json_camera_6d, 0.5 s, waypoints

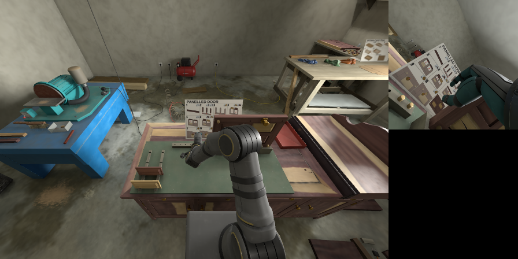R 35 56 822, 25 12 96, 3 -99 11, 15, tips 12 20 105, 13 59 105, 6 37 62. Base. Head 0 45. Camera 806, 0 -71 -71
{"arm": {"position": [0.035, 0.056, 0.822], "rotation": [-0.968, -0.003, 0.251, 0.032, -0.993, 0.112], "gripper": 0.015, "thumb": [0.012, 0.020, 0.105], "index": [0.013, 0.059, 0.105], "middle": [0.006, 0.037, 0.062]}, "base": [0.000, 0.000, 0.000], "head": [0.001, 0.786]}

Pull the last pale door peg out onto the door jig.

{"arm": {"position": [0.061, 0.037, 0.762], "rotation": [-0.806, -0.562, 0.184, 0.548, -0.827, -0.128], "gripper": 0.016, "thumb": [0.013, 0.020, 0.105], "index": [0.012, 0.059, 0.105], "middle": [0.006, 0.037, 0.062]}, "base": [0.000, 0.000, 0.000], "head": [0.001, 0.786]}
